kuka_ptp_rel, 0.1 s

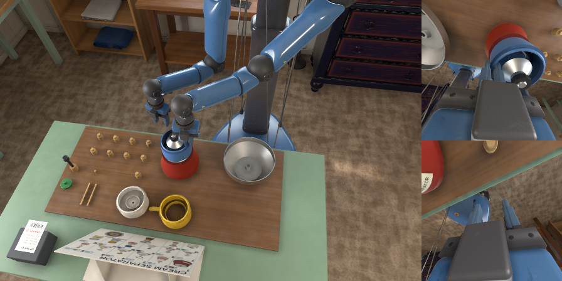R joints 43 -4 109 0 -106 -29, 320 -440 70, 0 0 -100, -25 -97 0, 47. L joints -50 52 45 0 -97 51, 488 -263 192, 0 0 -100, 3 -100 0, 10. Torso joints 704. Base. Camera 1108 -27 1197, -53 -13 -84, -17 98 -4

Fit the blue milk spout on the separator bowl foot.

L: PTP_REL {A1 -0.02, A2 -0.01, A3 -0.91, A4 0.00, A5 0.92, A6 0.02}
L: GRIP(0.0)
